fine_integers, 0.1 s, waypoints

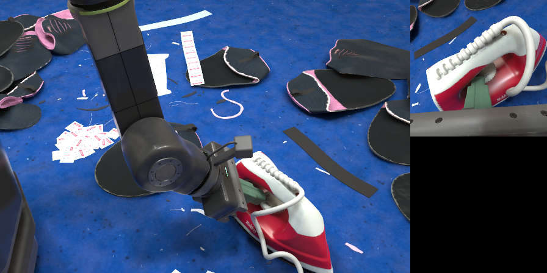R 313 -547 63, 44 -59 -68, -89 -41 -22, 0. Camera -164 -574 597, 74 18 -65, 24 -97 0
31323,-54677,6349,21848,-15443,11052,0

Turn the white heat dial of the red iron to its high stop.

30721,-54817,5786,21118,-16171,10640,17
